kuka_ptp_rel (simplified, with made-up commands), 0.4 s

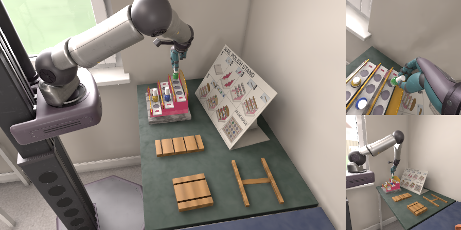R joints 31 62 60 97 -29 29 -50, 529 192 966, 0 1 -100, 24 97 1, 10, tips 15 33 124, 24 59 126, 6 58 125, -10 43 56, -22 41 51. Torso joints 768. Base. Camera 156 -725 1544, 27 70 -67, 93 -38 -3

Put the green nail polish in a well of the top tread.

PTP_REL {A1 -0.43, A2 2.25, A3 -1.27, A4 0.29, A5 -1.33, A6 -2.72, A7 -1.42}
GRIP(0.0)
